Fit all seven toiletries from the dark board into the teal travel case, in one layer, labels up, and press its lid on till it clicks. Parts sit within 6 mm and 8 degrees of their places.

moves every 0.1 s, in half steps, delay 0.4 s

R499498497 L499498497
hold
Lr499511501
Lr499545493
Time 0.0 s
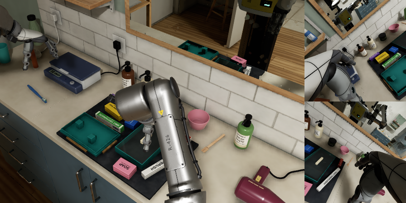C540 R507668410500600500568500573104t509490633i525612635m507613635r489613631e516651315 L400660495500600500432500427104t509510633i525388635m507387635r489387631e307658483

Li501500500r500564468
Lr501555443
Lr502526449
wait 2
Lr500500497
hold
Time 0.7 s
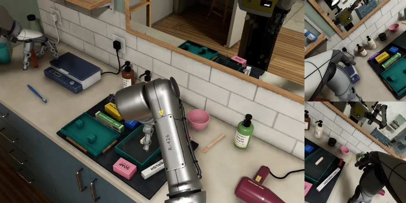C540 R507668410500600500568500573104t509490633i525612635m507613635r489613631e516651315 L400660495500600500432500427104t509510633i526388635m507387635r489456588e307658483

R499494497
R499490497e501494503 Le500498500
R499486497e500490504 L499500497
R499484497e501486503 Le498496499
R499480497e500486504
R498476499e501478503 Le495492498
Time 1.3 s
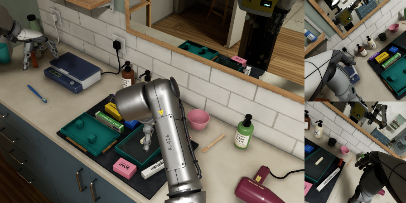C540 R507667410500600500568500573104t509490633i525612635m507613635r489613631e516650315 L400660495500600500432500427104t509510633i526388635m507387635r489457571e307657483

R498474499e499474502 Le494488499
R499468497e499472502 Le494486499
R499466497e500474504 Le495490498
R499464497e500468504 Le495488498
R497464497e501466503 Le495486498
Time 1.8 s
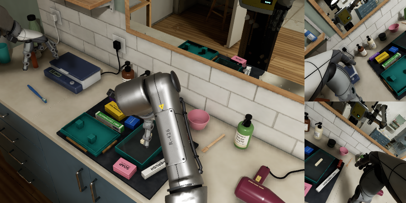C540 R507662410500600500568500573104t509490633i525612635m507613635r489613631e516644315 L400660495500600500432500427104t509510633i526388635m507387635r489457571e305654483

R499460497e501462503 Le493482497
R499458497e501460503 Le491480496
R499456497e501460503 Le491482496
R499454497e501458503 Le493482497
R499454497e501458503 Le494482495
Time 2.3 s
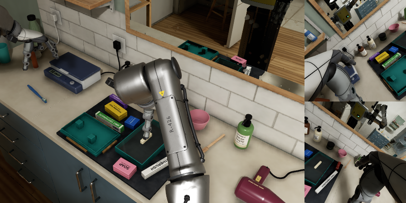C540 R507652410500600500568500573104t509490633i525612635m507613635r489613631e516634315 L400660495500600500432500427104t509510633i526388635m507387635r489457571e302650482

R499454497e501456503 Le494482495
R499454497e500456504 Le495482496
R499454497e500458504 Le495482496
R499454497e500458504 Le495482496
R499454497e500458504 Le495484496
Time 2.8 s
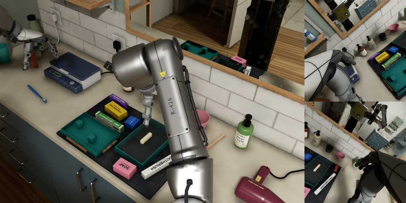C540 R507640410500600500568500573104t509490633i525612635m507613635r489613631e516622315 L400660495500600500432500427104t509510633i526388635m507387635r489457571e299644480

R499456497e500458504 Le498486495
R499458497e501460503 Le498484495
R499460497e501462503 Le498484495
R497460497e500464504 Le500486496
R497462497e500468504 Le500488496
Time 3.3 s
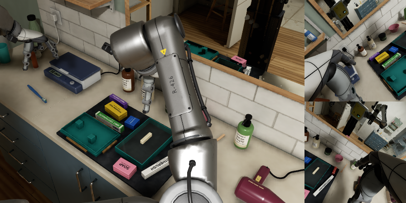C540 R507628410500600500568500573104t509490633i525612635m507613635r489613631e516610315 L400660495500600500432500427104t509510633i526388635m507387635r489457571e297638479

R499466497e500470504 Le500490496
R499470497e500472504 Le502490496
R499472497e500476504 Le502490496
R499474497e499478506
R499478497e499482502 L499496497e503494499
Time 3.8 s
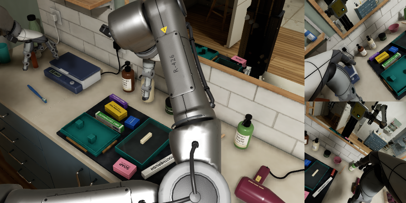C540 R507618410500600500568500573104t509490633i525612635m507613635r489613631e516600315 L400660495500600500432500427104t509510633i526388635m507387635r489457571e295634477

R499482497e499486502 Le503496499
R499486497e500490504
R499490497e500494504 L499496497
hold
hold
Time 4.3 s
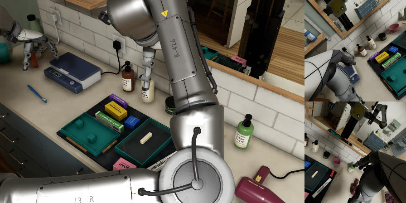C540 R507612410500600500568500573104t509490633i525612635m507613635r489613631e516594315 L400660495500600500432500427104t509510633i526388635m507387635r489457571e295631476

hold
B502497500
B509490500
B517480500
B525470500
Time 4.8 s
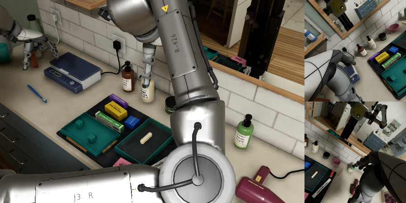C540 R507610410500600500568500573104t509490633i525612635m507613635r489613631e516593315 L400660495500600500432500427104t509510633i526388635m507387635r489457571e295630476

B531462501
L509498495 B536456501
B539453500
B540452500
B539454501
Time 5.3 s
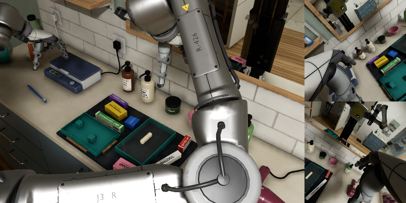C540 R523610409500600500568500573104t509490633i525612635m507613635r489613631e533593314 L415660495500600500432500427104t509510633i526388635m507387635r489457571e312631475

B536457501
B531462500
B525470500
B518479500
B509489500
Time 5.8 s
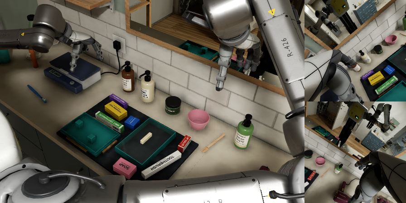C540 R556610408500600500568500573104t509490633i525612635m507613635r489613631e565593313 L448660493500600500432500427104t509510633i526388635m507387635r489457571e343630472

hold
hold
hold
hold
hold
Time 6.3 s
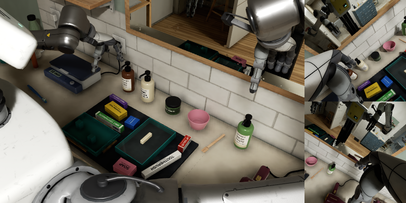C540 R569610406499600500568500573104t509490633i525612635m507613635r489613631e578593312 L461660492499600500432500427104t509510633i526388635m507387635r489457571e355630472

hold
R500498496
hold
hold
L502500496500502500500t500498501i500501500
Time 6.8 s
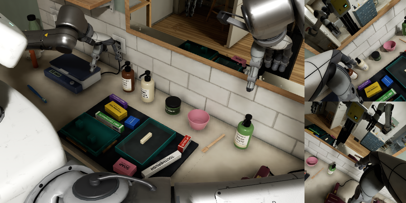C540 R569610407500600500568501573104t509490633i525612635m507613635r489613631e578593312 L461660492500600500432500427104t509510633i526388635m507387635r489457571e356630472

L523516488500512500500t501494501i500504501m500504500
L545532478500524500500t501491501i500508501m500507500
L559542471500532500500t502490500i500510500m500510500
L565548468500536500500t501493500i500511500m500511500
L566550464501536498500i500509499m500511500
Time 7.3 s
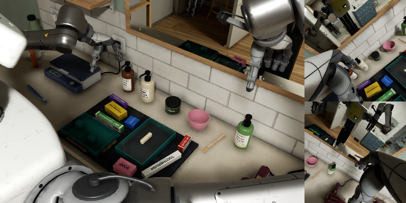C540 R568610407500600500568500573104t509490633i525612635m507613635r489613631e578593312 L462661491500600500429500429104t509509633i526389635m507388635r489457571e357632472

L566550466501536498500t500498499i500509500m500511500
L567550467501538498500t501494500i500510500m500511500
L568550465501538498500t501491500i500511500m500511500
L570550466501538498500t502490500i500511500m500511500
L567552467499538497500t502491500i500505500m500505500
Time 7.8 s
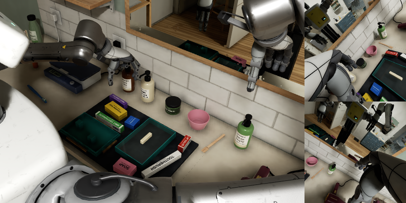C540 R568610407500600500568500573104t509490633i525612635m507613635r489613631e578593312 L480675483499600500410499456077t511498634i526405635m506405635r489457571e370642473

L567552467499538497500t502490500i500503500m500504500
L567550467501536498500t500496500i500503500m500503500
L567550467501536498500t501483497i499511498m500511497r500499498
L567550467501538498500t500500499i500501500m501500500r500499500
L567550467499538497500t500498500i500499500m500499500r500500501
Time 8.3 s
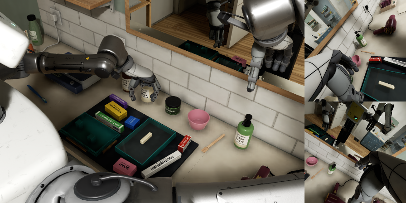C540 R568610407500600500568500573104t509490633i525612635m507613635r489613631e578593312 L499689474499600500400499491051t513485634i526418635m506417635r489457571e386649473

L567550467499538497500t499505501i500494501m500494502
L567548468501536498500
L564548469501536498500
L560550470501534498500
L552552473501528498500
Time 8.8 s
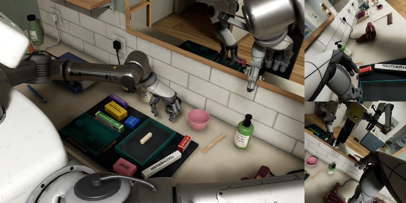C540 R568610407500600500568500573104t509490633i525612635m507613635r489613631e578593312 L518704465500600500404500526043t514479634i525420635m507420635r489457571e406653471

L535554481500520500500
L517550490501510498500
L503530497
L496508498
L496498500500500500500
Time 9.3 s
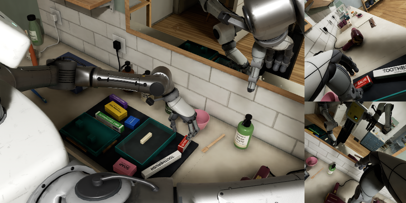C540 R569610407500600500568500573104t509490633i525612635m507613635r489613631e578593312 L533719458499600500415500553045t514479634i525419635m507419636r489457572e427655465

L496498500
hold
hold
hold
L496496498
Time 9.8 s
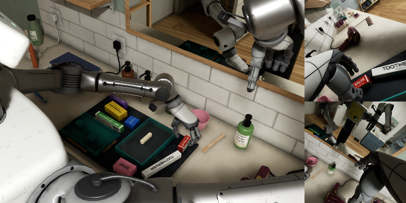C540 R568610407500600500568500573104t509490633i525612635m507613635r489613631e578593312 L534723458500600500416500554045t514479634i525419635m507419636r489457572e429656463

L495496498
hold
hold
hold
L499508502t501496500i500503500m500504500
L500518504t501495500i500505500m500506500
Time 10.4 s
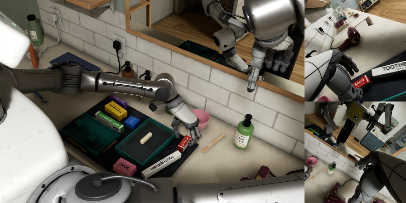C540 R569610407500600500568500573104t509490633i525612635m507613635r489613631e578593312 L534723458500600500416500554045t514479634i525419635m507419636r489457572e428656463

L499522502
L498520499t501496501i500505500m500506500
L496514498i500505500m500506500
L498506499t501497500i500505500m500506500
L498500499t501495500i500505500m500506500
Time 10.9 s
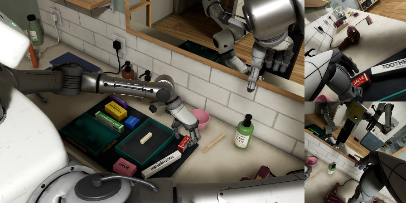C540 R569610407500600500568500573104t509490633i525612635m507613635r489613631e578593312 L534726459500600500416500554036t514475634i525423635m507424636r489457572e430657462

Lt501494500i500505500m500506500
Li500505500m500506500
Lt500500499i500505500m500501499
Lt500497499i500501500m500503499
Lt501491498i500502499m500505498r500500499
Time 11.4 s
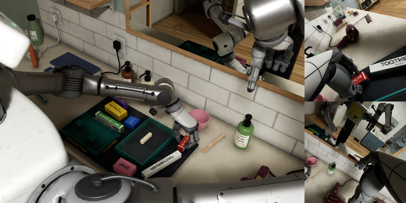C540 R569610407500600500568500573104t509490633i525612635m507613635r489613631e578593312 L534729459500600500416500554023t515470635i525431636m507432636r489457572e430658461

Lt502485496i500504498m500507497r500500497
L496494498t502482496i499506498m500508497
L496472498t502484496i499507498r500500497
L494446499t501484496r500500497
L481434503t501485496m499509496r500500497
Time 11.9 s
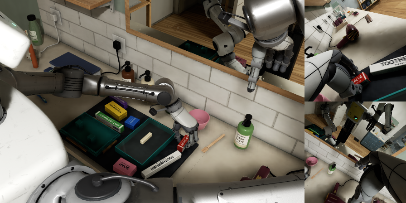C540 R569610407500600500568500573104t509490633i525612635m507613635r489613631e578593312 L534729459500600500416500554020t515469634i526433635m507433636r489457571e430658461

L464438506t501485496r500500497
L438454512t501485496r500499497
L411474517500502500500t501485496r500499497e423486531
L397490520498504499500t501485496r500499497e411488528
L393496520t501485496r500499497
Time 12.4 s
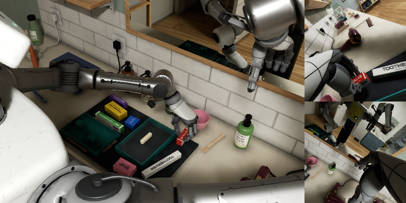C540 R569610406500600500568500573104t509490633i525612635m507613635r489613631e578593312 L531716459500600500416500554019t515468634i526433635m507433636r489457566e424654466

L393500520499502502500t501485496
L392500522499504502500t501485496r500499499
L393502520t501485496r500498499
L394500521t501485496
L393500520499504502500t501485496
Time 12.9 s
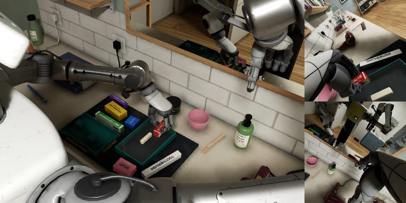C540 R568610407500600500568500573104t509490633i525612635m507613635r489613631e578593312 L505712465501600501417500555019t515468634i526433635m507433636r489455561e398651473

L393500520t501485496
L394502521t501485496
L394500521497502501500t501485496
L393500518497504501500t501485496
L395500519499504502500t501485496
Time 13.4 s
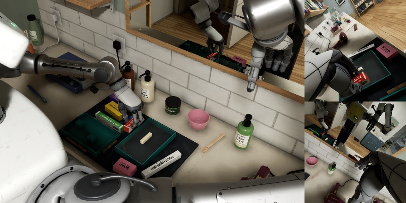C540 R568610407500600500568500573104t509490633i525612635m507613635r489613631e578593312 L476713470501600501418500558019t515468634i526433635m507433636r489453560e372645473

L394500521t501485496
L394500521499502502500t501485496e438452481
L395500519499504502500t501485496e446450483
L397500520t501485496
L404502519499502502500t501485496
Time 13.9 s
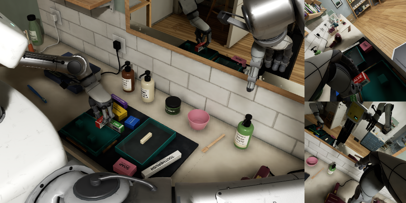C540 R568610407500600500568500573104t509490633i525612635m507613635r489613631e578593312 L448713476501600500420500559019t515468634i526433635m507433636r489453560e350633468

L415506515499502502500t501485496
L439518510t501485496
L463528505500502500500t501485496
L482520501t501485496
L494506499t501485496
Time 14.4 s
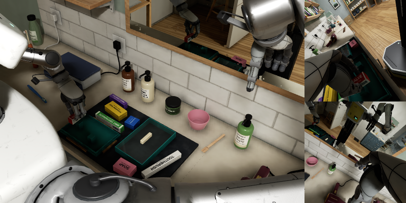C540 R568610407500600500568500573104t509490633i525612635m507613635r489613631e578593312 L421714481500600500421500561019t515468634i526433635m507433636r489453560e337621463

Lt501485496
Lt501485496
Lt501485496
Lt501485496
L502498496t501485496
L503498497t501485496
